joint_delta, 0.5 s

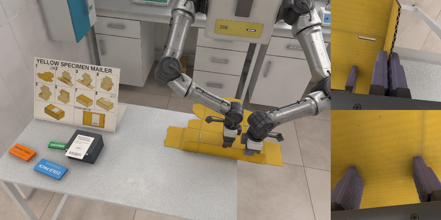R joints 63 10 -106 87 63 -69 -5, 421 30 835, 0 0 -100, -100 -1 0, 70. L joints 54 27 -78 88 59 -84 -30, 514 115 887, 0 0 -100, 100 1 0, 3. Torso joints 452. Base. Camera 1250 -115 1758, -72 -13 -69, -20 98 2

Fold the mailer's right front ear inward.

R579553541582566443487472 L499500500500499500500497 B500500500
